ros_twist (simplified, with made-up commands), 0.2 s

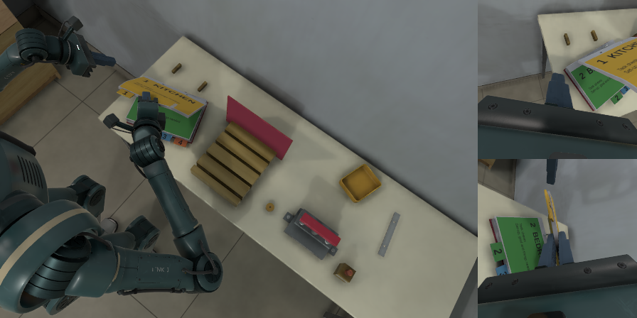R 437 -40 960, 62 66 -42, 49 9 87, 7. L 481 139 923, 62 -33 -71, -47 -89 1, 0. Base. Camera 185 -458 1755, 30 14 -94, 57 -82 6

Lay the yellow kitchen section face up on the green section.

right_twist: {linear: {x: -0.008, y: 0.001, z: -0.077}, angular: {x: 0.16, y: -0.67, z: 0.15}}
right_gripper: {position: 0.000}
left_twist: {linear: {x: 0.000, y: 0.000, z: 0.000}, angular: {x: 0.00, y: 0.00, z: 0.00}}
left_gripper: {position: 0.000}
cmd_vel: {linear: {x: 0.000, y: 0.000}, angular: {z: 0.00}}
